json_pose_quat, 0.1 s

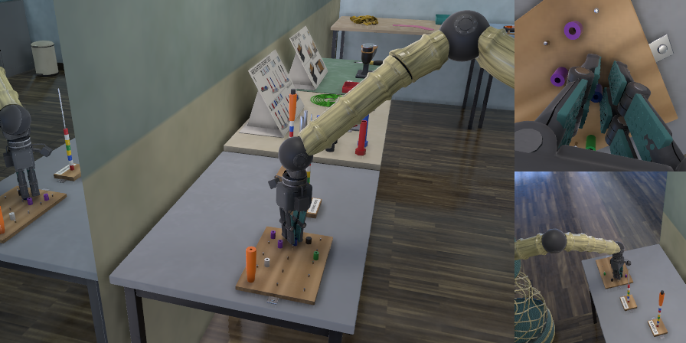R 840 -37 28, 0 0 -100, -50 -86 0, 12. Camera 319 962 744, 48 -76 -43, -84 -54 1
{"arm": {"position": [0.840, -0.037, 0.028], "rotation": [0.001, 0.966, -0.260, 0.000], "gripper": 0.012}}

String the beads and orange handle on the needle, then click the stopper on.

{"arm": {"position": [0.840, -0.037, 0.035], "gripper": 0.000}}
